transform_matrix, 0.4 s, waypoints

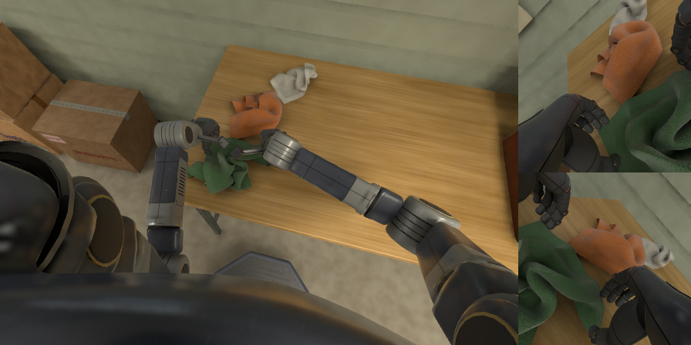R 468 86 835, 0 0 -100, 94 34 0, 45, tips 15 17 124, 21 77 126, 4 77 126, -13 77 122, -28 79 109. L 463 267 834, 1 -1 -100, -100 -4 -1, 47, tips 15 -16 124, 21 -78 125, 4 -78 126, -13 -79 121, -27 -81 109. Base. Head 14 64. Camera 93 16 1496, 42 11 -90, 25 -97 0
right matrix: -0.342 0.940 -0.001 0.468 0.940 0.342 -0.002 0.086 -0.002 -0.002 -1.000 0.835; gripper: 0.045; thumb: 0.015 0.017 0.124; index: 0.021 0.077 0.126; middle: 0.004 0.077 0.126; ring: -0.013 0.077 0.122; little: -0.028 0.079 0.109
left matrix: 0.042 -0.999 0.007 0.463 -0.999 -0.042 -0.007 0.267 0.008 -0.007 -1.000 0.834; gripper: 0.047; thumb: 0.015 -0.016 0.124; index: 0.021 -0.078 0.125; middle: 0.004 -0.078 0.126; ring: -0.013 -0.079 0.121; little: -0.027 -0.081 0.109
base: 0.000 0.000 0.000
head: 0.250 1.120

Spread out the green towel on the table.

right matrix: -0.342 0.940 0.000 0.470 0.940 0.342 -0.001 0.086 -0.001 -0.001 -1.000 0.821; middle: 0.004 0.076 0.126; ring: -0.012 0.077 0.122
left matrix: 0.036 -0.999 0.007 0.461 -0.999 -0.036 -0.007 0.266 0.007 -0.007 -1.000 0.824; gripper: 0.046; thumb: 0.015 -0.015 0.124; index: 0.021 -0.077 0.125
base: 0.000 0.001 0.000
